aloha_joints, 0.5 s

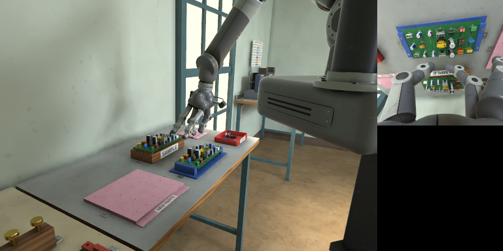R joints 8 51 26 103 -44 29 -92, 626 147 129, 13 11 -99, -58 82 1, 24, tips 0 -25 176, 30 119 161, 0 23 178, -30 118 163. Torso joints 917. Base. Camera -321 455 419, 93 -26 -26, -27 -96 1
[0.142, 0.893, 0.457, 1.789, -0.774, 0.513, -1.608, 0.16, 0.000, -0.025, 0.176, 0.030, 0.119, 0.161, 0.000, 0.023, 0.178, -0.030, 0.118, 0.163, 0.917, 0.000, 0.000, 0.000]

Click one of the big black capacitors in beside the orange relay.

[0.224, 0.895, 0.513, 1.799, -0.808, 0.503, -1.767, 0.16, 0.000, -0.025, 0.176, 0.030, 0.124, 0.157, 0.000, 0.022, 0.178, -0.030, 0.124, 0.158, 0.917, 0.000, 0.000, 0.000]
